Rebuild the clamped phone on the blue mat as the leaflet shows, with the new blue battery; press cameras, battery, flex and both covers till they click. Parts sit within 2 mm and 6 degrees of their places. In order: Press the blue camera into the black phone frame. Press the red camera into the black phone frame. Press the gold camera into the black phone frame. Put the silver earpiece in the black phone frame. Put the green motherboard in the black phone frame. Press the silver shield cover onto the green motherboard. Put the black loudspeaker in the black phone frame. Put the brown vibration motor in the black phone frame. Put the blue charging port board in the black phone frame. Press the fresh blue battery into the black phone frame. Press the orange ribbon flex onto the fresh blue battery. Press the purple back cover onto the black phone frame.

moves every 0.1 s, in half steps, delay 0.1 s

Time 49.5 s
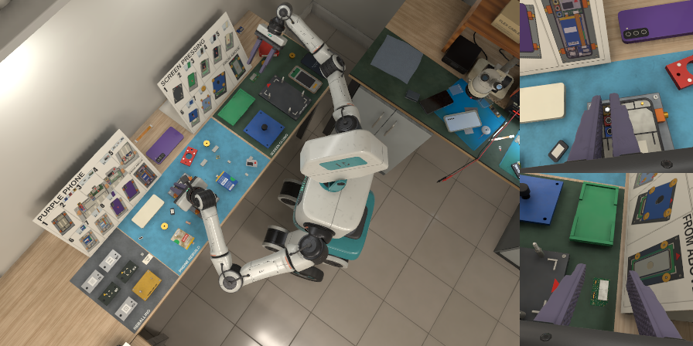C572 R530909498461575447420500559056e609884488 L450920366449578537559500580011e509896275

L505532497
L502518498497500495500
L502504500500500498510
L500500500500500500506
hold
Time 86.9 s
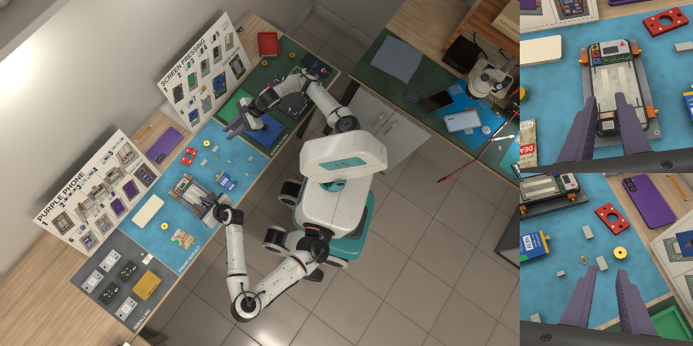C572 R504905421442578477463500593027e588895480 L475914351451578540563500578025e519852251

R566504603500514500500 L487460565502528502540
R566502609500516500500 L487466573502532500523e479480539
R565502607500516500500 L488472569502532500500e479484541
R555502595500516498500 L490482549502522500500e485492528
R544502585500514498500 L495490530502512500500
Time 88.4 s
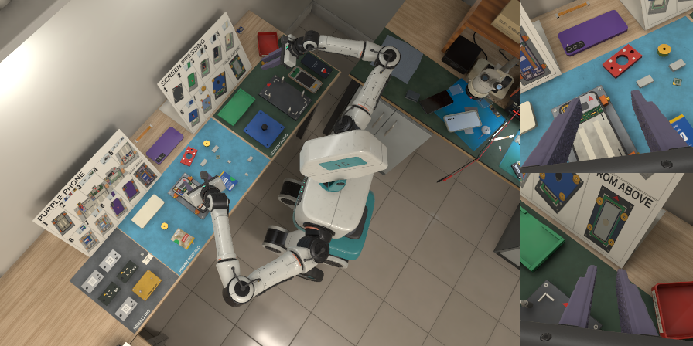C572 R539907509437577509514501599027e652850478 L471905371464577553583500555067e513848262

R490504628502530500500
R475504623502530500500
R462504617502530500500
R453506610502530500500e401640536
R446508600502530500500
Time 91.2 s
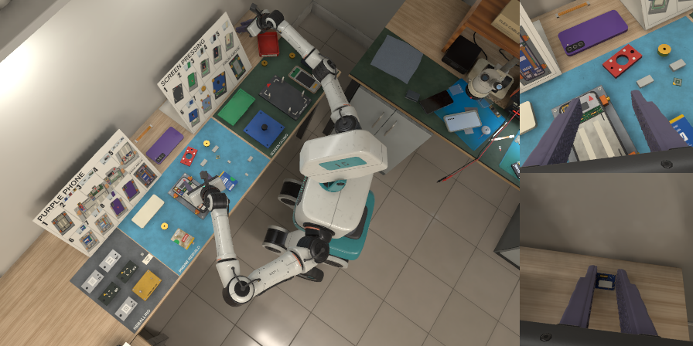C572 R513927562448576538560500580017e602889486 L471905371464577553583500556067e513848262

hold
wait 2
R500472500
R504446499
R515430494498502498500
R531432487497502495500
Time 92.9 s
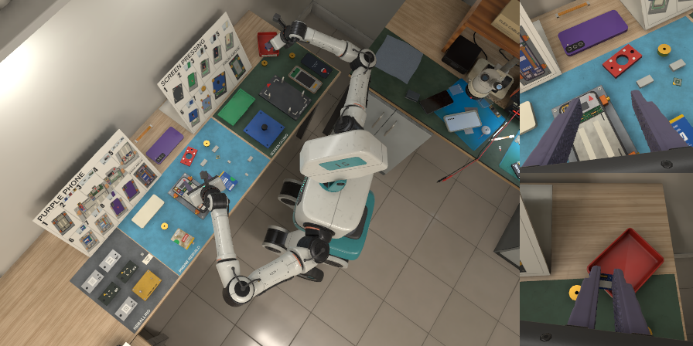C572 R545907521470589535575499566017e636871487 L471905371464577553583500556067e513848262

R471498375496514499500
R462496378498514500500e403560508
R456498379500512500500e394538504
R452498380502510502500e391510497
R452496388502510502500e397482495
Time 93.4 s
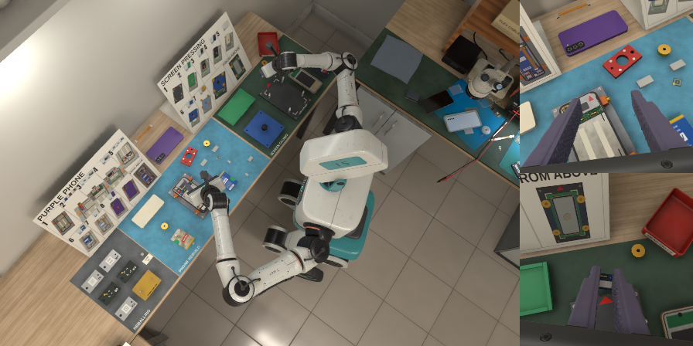C572 R537906487475589538583499556017e611881489 L471905371464577553583500556067e513848262

R454498393502508502500e408456492
R454500391503508505500e405440484
R453500386505510505500e398430470 Le500500500
R453500384507510505500e386428452
R455502383509510506500e385430436
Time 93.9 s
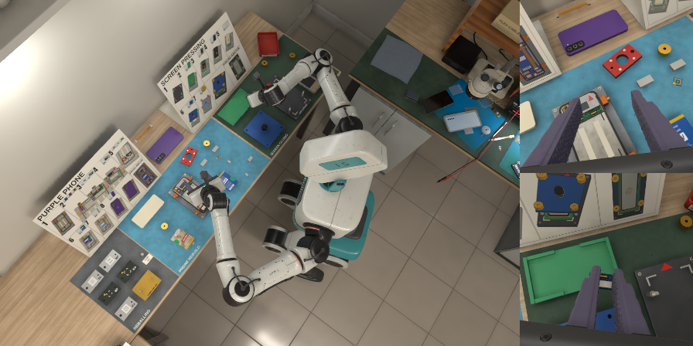C572 R524906457475586546588500548017e582865481 L471905371464577553583500556067e513848262

R458504381509508506500e388436418
R458504379509508506500e397428401
R465504386509508506500e415424392
R473504400509508506500e436428390
R481504424505504505500e461444410
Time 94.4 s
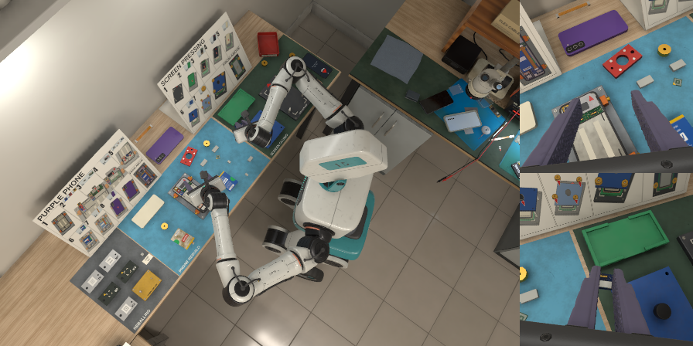C572 R513907425476579557592499540017e556845453 L471905371464577553583500556067e513848262

R486502449504502503500e480460438
R494500475e492478466
R497500491e498492489
hold
hold
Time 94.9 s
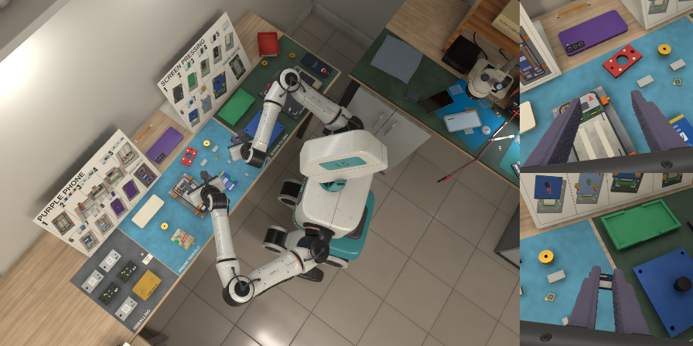C572 R511907416476577559592500538017e553839444 L471905371464577553583500555067e513848262

hold
B500500505
B501500516
B503500530
R500500498 L498500498 B505500543
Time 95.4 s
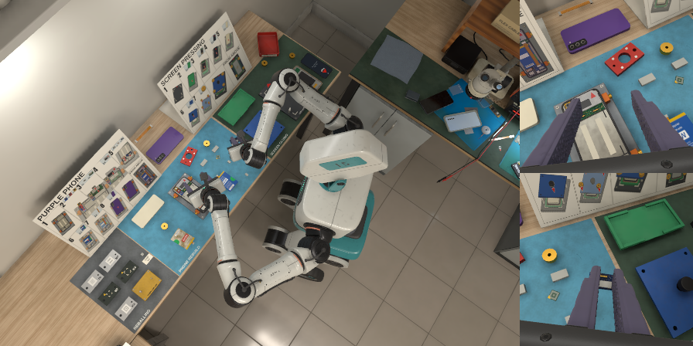C572 R508907412474577558591500541017e549839442 L470905366463577552581500558067e517848258

R498500498 B506500554
L500500498 B507501563
R500500498 B507501569
R500500498 L500500498 B508500572
B508500572
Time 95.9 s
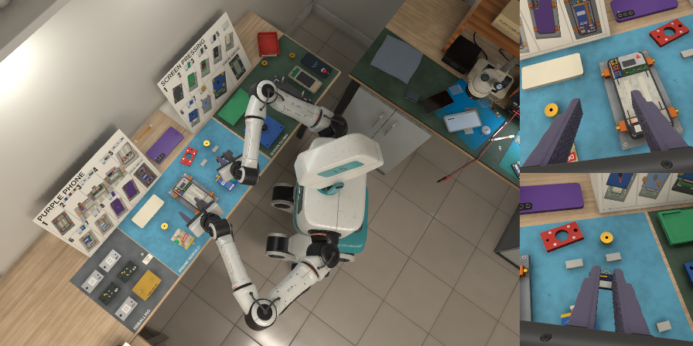C572 R493907388461577551579500561017e525839424 L467905334452577542566500575067e539848238

R500500500500500502500 L500500500500498500500 B507501569
R500500500 B506501563
L500500500500500500500 B506500555
L500500502 B505500544
L500500502 B504500531
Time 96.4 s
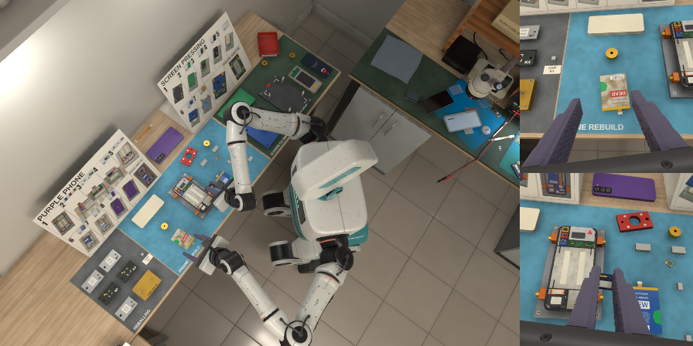C572 R484907360449576540562500578017e507839404 L471905301443577529545500589067e563848226

R500500502 B502500517
R499500504 L499500504
hold
hold
hold
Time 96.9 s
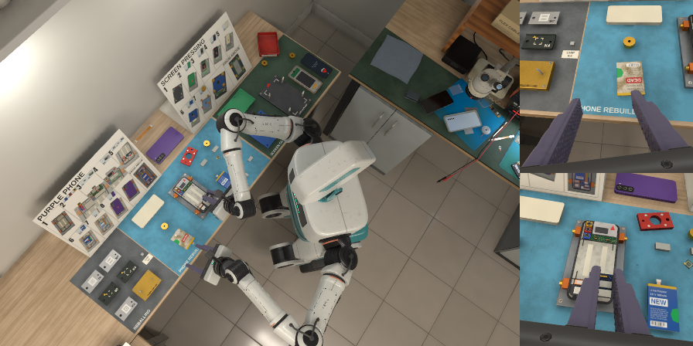C572 R483907355448577538559500581017e505839402 L473905296442577527541500591067e566848225

R500522500e503494494
R500544500e504494489
R500550502e505494485
R500546502e504494487
R502528500e502496490
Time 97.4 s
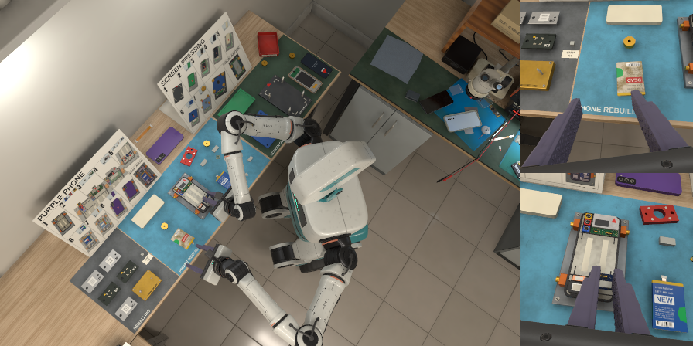C572 R483916355448576538559500581017e506838398 L473905296442577527541500591067e566848225

hold
R500500500
hold
hold
R500506502
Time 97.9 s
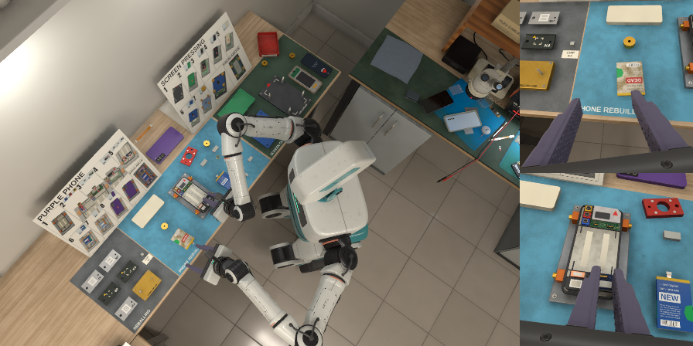C572 R483918355448577538559500581017e506838398 L473905296442577527541500591067e566848225

R498512502
R498512502
R500508500
R502506500
R500506500
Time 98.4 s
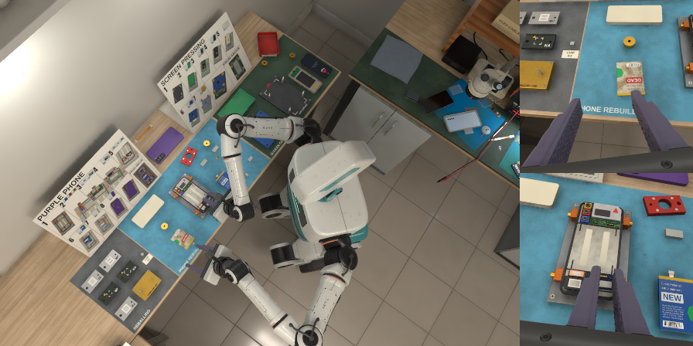C572 R483920355447576538559500581017e505839398 L473905296442577527541500591067e566848225

hold
R500504500500502498500
hold
R500504500500500500500
hold
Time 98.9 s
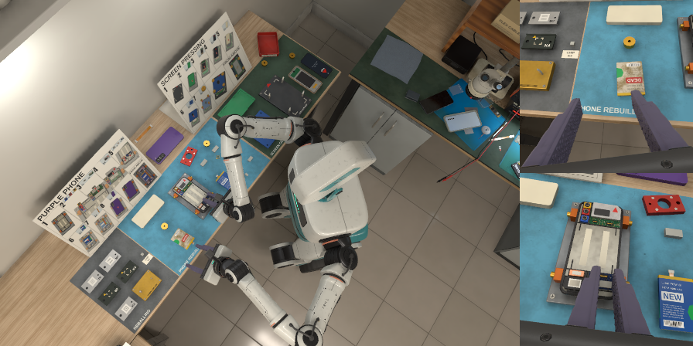C572 R483921355448576538559500580017e505839397 L473905296442577527541500591067e566848225

R500500500
hold
hold
hold
R500500500500500500510
R500500500500500500506
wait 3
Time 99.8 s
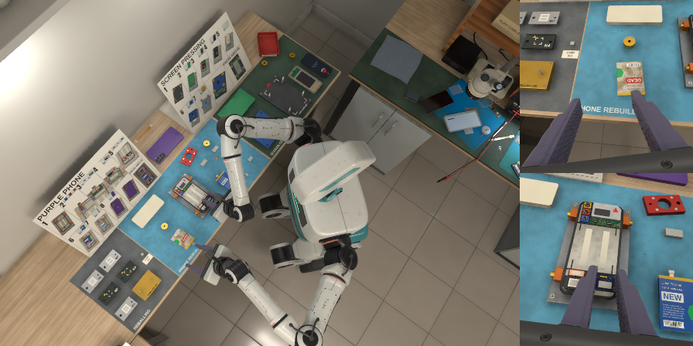C572 R483921355448576538559500581027e505839397 L473905296442577527541500591067e566848225

hold
hold
hold
R500490500
R502480502500500500540
R510472512500500498540
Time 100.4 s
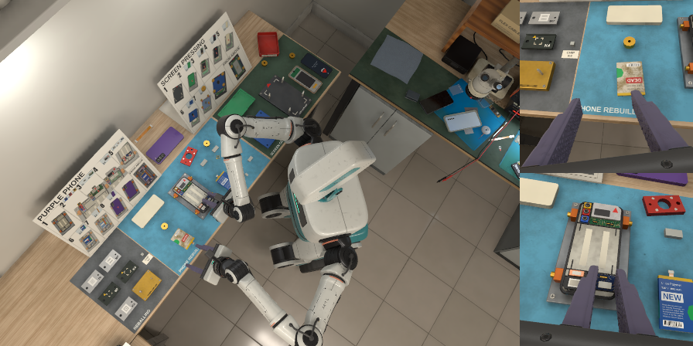C572 R483919355448576538559500581023e505838398 L473905296442577527541500591067e566848225

R520472524498500498540
R535476543496500497538e515464541
R550486561497500495500e521456552
R557498569e517470556
R556510566499502496500e507490552
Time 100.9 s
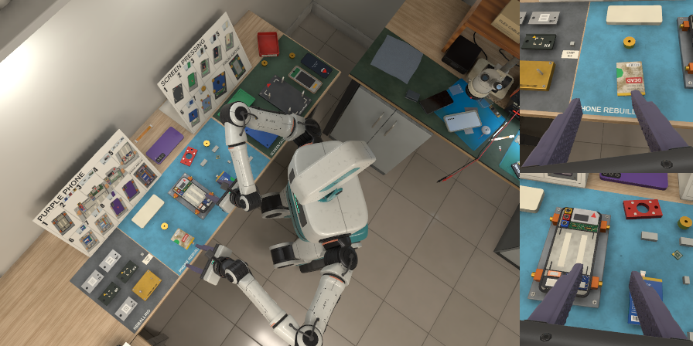C572 R492913366449578536559501581067e509830410 L473905296442577527541500591067e566848225

R542518552499502494500e501500539
R527522533
R514522515
R504518503
hold
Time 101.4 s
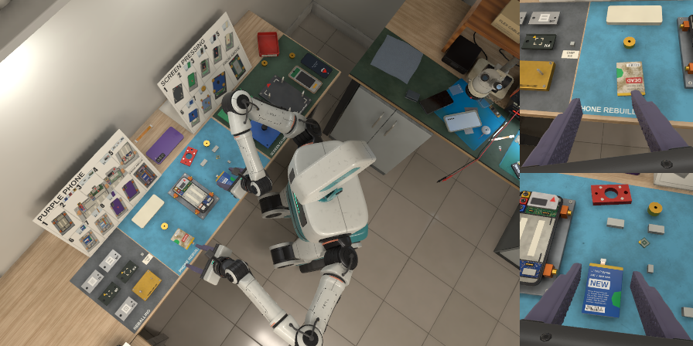C572 R500918376452580536559500581067e509831415 L473905296442577527541500591067e566847225

R500502500
hold
hold
R500518500498500500500
R500534500
R500530500
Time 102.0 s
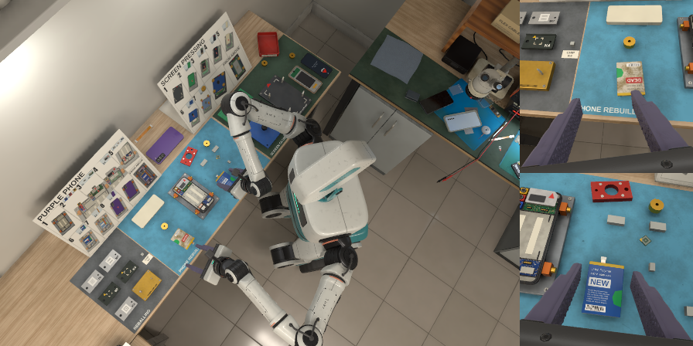C572 R500921376452580535559500580067e507833414 L473905296442577527541500591067e566847225

R500518500
R500508500
hold
hold
R500500500500500500477
hold
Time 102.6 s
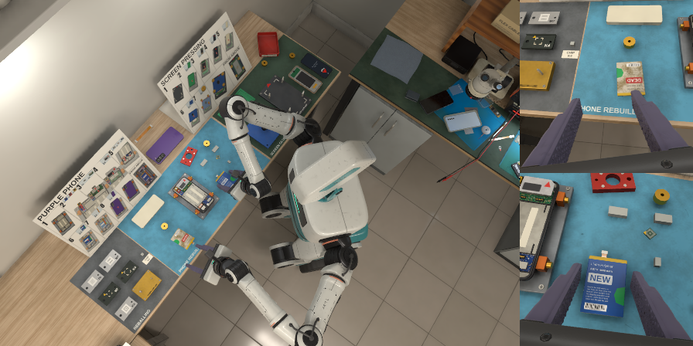C572 R500925376452580535559500581067e507835413 L473905296442577527541500591067e566847225

hold
hold
hold
hold
R500482500
R498464500
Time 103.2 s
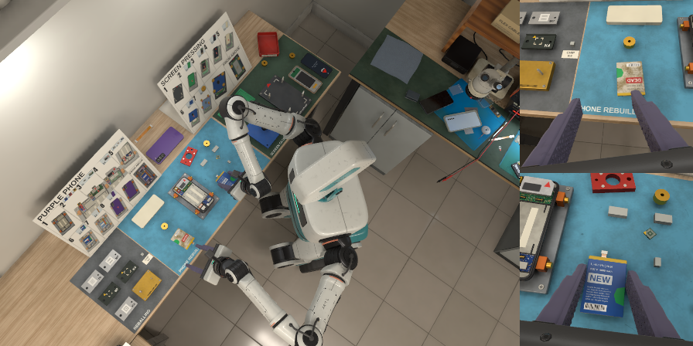C572 R500924376452580535559500581054e507834414 L473905296442577527541500591067e566847225

R489456494
R476456488
R453464476
R435478466
R420490458e496506479
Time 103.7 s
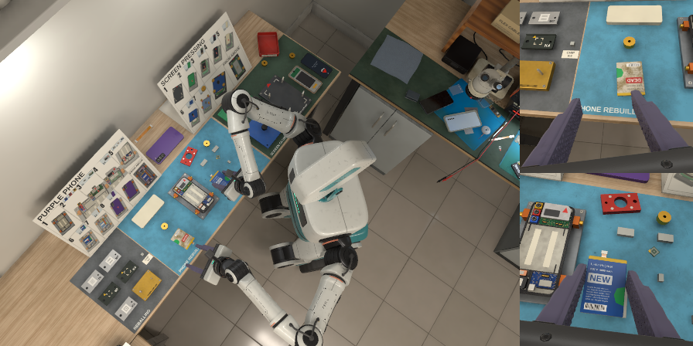C572 R491914371453581536560500580054e509831415 L473905296442577527541500591067e566847225

R410498454e493510470
R414504457
R427508463
R448516473
R467518480
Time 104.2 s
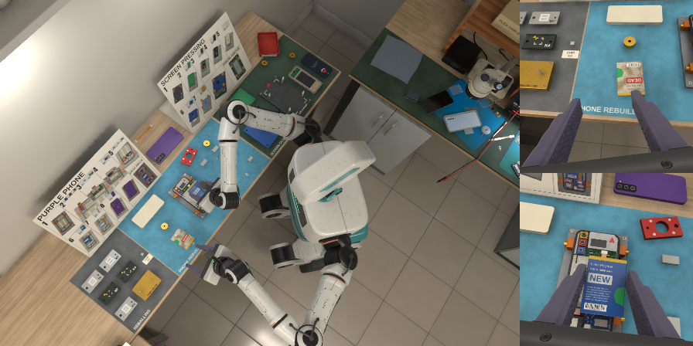C572 R470915361453581536560499580054e506836407 L473905296442577527541500591067e566848225

R484518489
R494514497
hold
R502502500
hold
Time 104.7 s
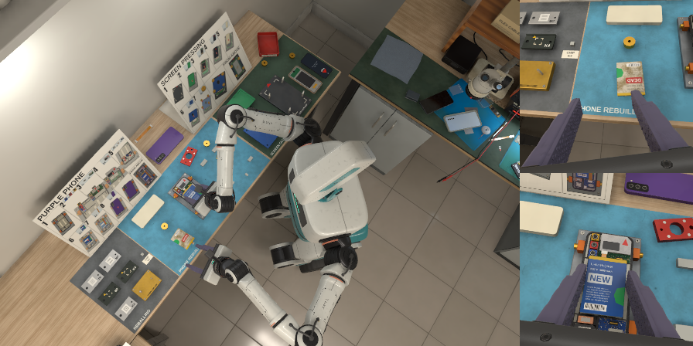C572 R468918359452580535559500581054e505838406 L473905296442577527541500591067e566848225

hold
R500506500
R500512500
R500512500
R500508500
R502508500
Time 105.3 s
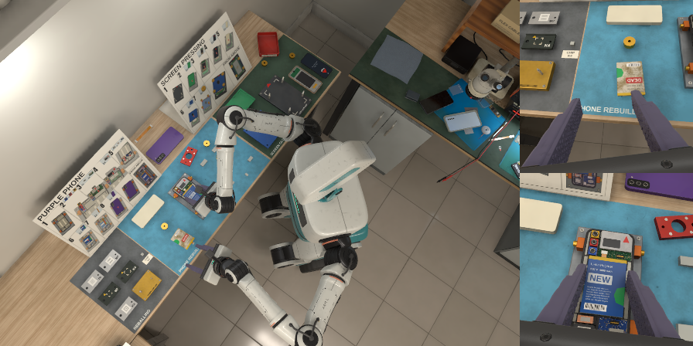C572 R468920359452580535559500581054e505839405 L473905296442577527541500591067e566848225

R502512500500500498500
R504518503499500496500
R504526503
R505526505499500494500
R504524503501500494500
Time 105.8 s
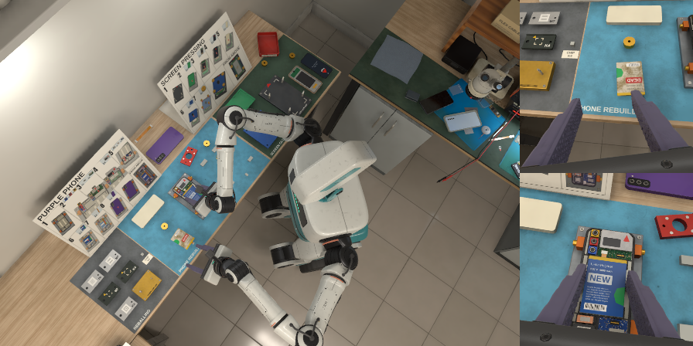C572 R468921359452580535559501581054e504839406 L473905296441577527541500591067e566848225

R502512502501500496500
R500502500500500498510
R500500500500500500506
hold
hold
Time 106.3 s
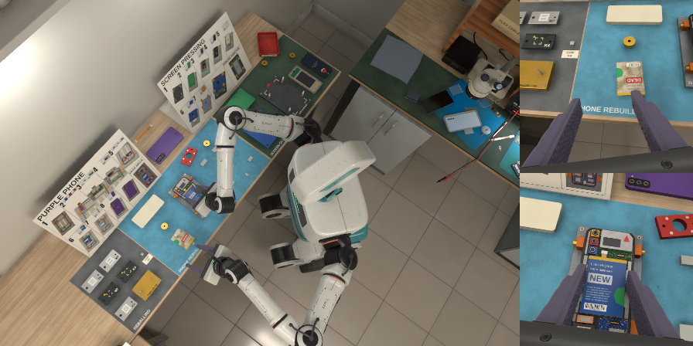C572 R468921359452580535559500581064e504839405 L473905296442577527541500591067e566848225

hold
hold
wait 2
R500488500
R500476502500500500540
R494468513500500500540
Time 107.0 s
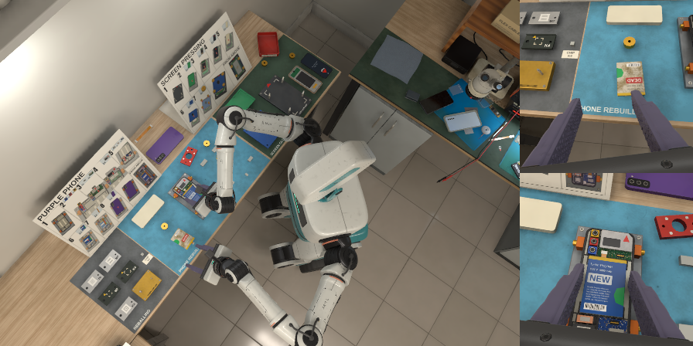C572 R468919359452580535559500581060e505838406 L473905296442577527541500591067e566848225

R484466532500500500540
R476466559502500500540
R471470584504500503540e518480574
R469480608503500505500
R467488620503500505500
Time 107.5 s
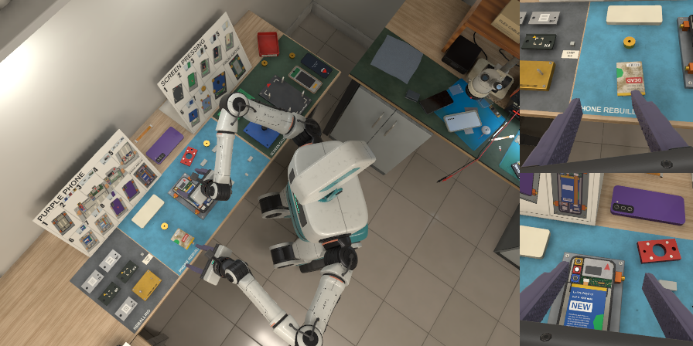C572 R462910375450579536559500581102e509834424 L473905296442577527541500591067e566848225

R453496620503500505500
R436500613505500505500e525516577
R417502603
R405500593504502503500e508538548
R400502586e499544532
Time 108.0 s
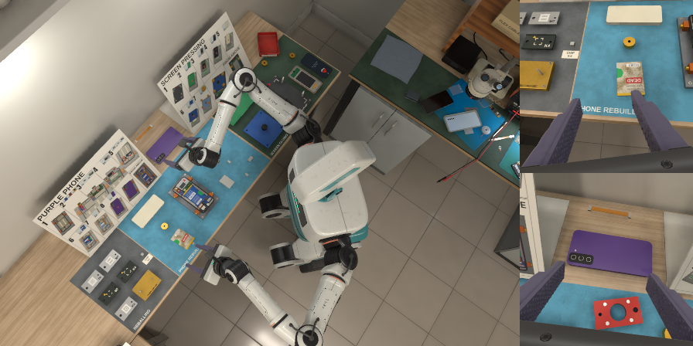C572 R445910406448576538559500581110e514840445 L473905296442577527541500591067e566848225

R397500580501500504500e496530513
R403498569
R415498556501500504500
R437498538
R460498520
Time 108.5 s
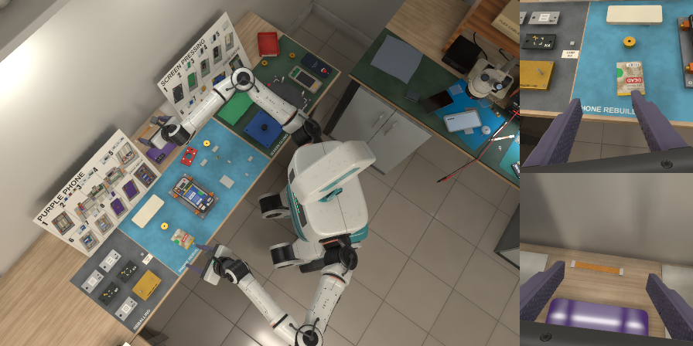C572 R420910425447575540560500580110e512846446 L473905296442577527541500591067e566848225

R481498507
hold
hold
hold
hold
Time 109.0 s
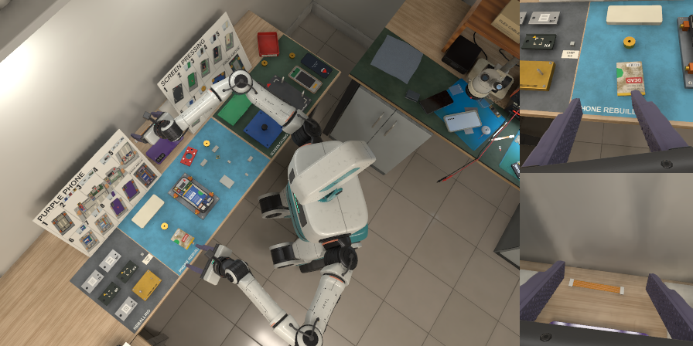C572 R416910427446575539559500580110e512847445 L473905296442577527541500591067e566848225

hold
R490522500
R482544501502502500500
R480554501502504500500
R482548499
R490538498
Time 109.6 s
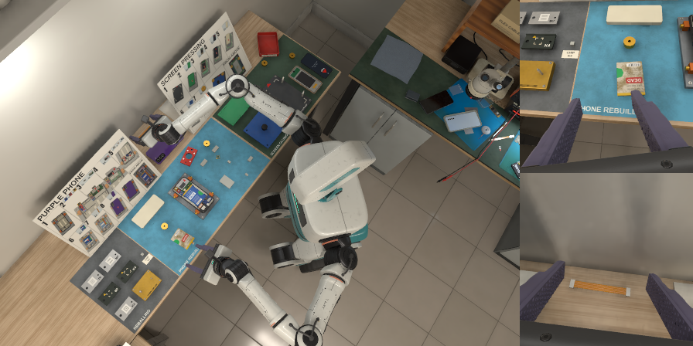C572 R413919427447574541561500579110e508852441 L473905296442577527541500591067e566848225

R498528500
R500520500
R500518500
R500516500
R500512502
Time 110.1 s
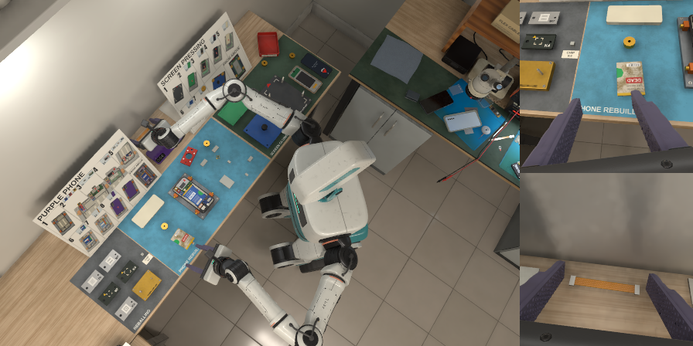C572 R412926427447574541561500579110e507855440 L473905296442577527541500591067e566848225

R500508500
hold
R500500500
R500500500500500500483
hold
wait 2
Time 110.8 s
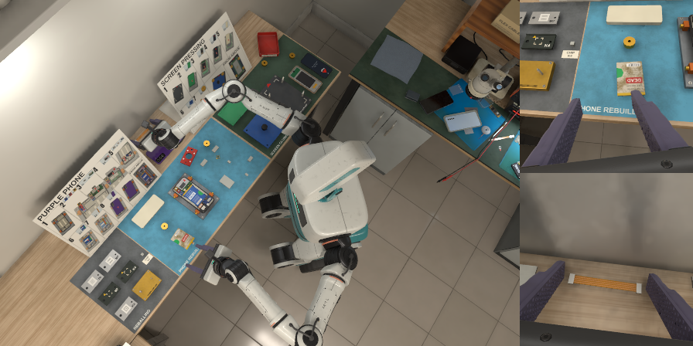C572 R412927427447574541561500579110e507855440 L473905296442577527541500591067e566848225

hold
hold
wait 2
R500478500
R502458498
R516446491498498500500
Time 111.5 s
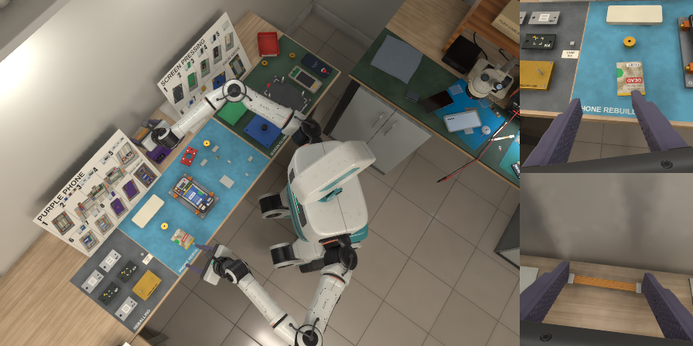C572 R412923427447574541561500579098e508853441 L473905296442577527541500591067e566848225

R532446477500494500500
R558458457500484500500
R582474437500472498500
R599488418500458498500
R606496403500444498500e543492554
